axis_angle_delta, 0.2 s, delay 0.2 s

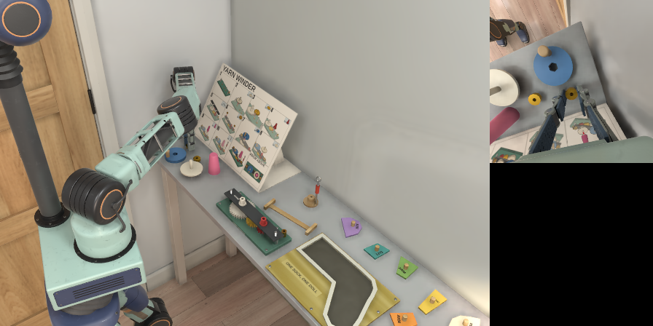R 408 569 26, -1 0 -100, -13 99 0, 26. Base. Camera 23 -921 1176, 29 72 -63, 93 -38 0

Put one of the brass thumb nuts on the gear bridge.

position: 0.0 0.0 0.4; gripper: 1.8
